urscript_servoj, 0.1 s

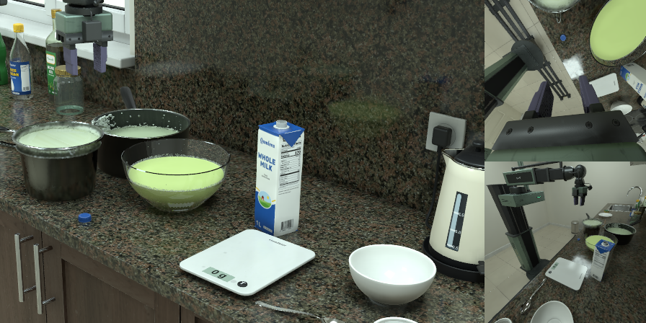R joints -8 88 88 0 -90 -67, 620 78 333, 0 0 -100, 97 -26 0, 46. Torso joints 956. Camera -286 -1144 689, 70 63 -34, 67 -74 3
servoj([-0.1369, 0.088, 0.088, -0.0033, -1.5734, -1.1690])
rq_move(130)
set_torso([0.956])

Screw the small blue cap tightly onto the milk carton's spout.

servoj([-0.1402, 0.088, 0.088, -0.0015, -1.5721, -1.1642])
